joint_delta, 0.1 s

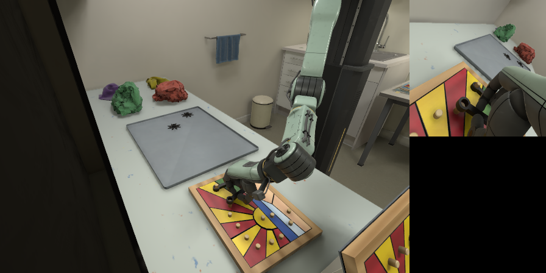R joints -34 32 56 -38 -106 111, 607 187 40, 0 -9 -100, 13 -99 9, 0, tips 22 42 128, 24 68 130, 8 54 76, -13 52 67. Torso joints 714. Base. Camera 940 547 566, -44 -73 -53, -85 52 -2

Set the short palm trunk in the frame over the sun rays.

R500501492501506505501t502508497i501493496m500500500r500500500 B500500500
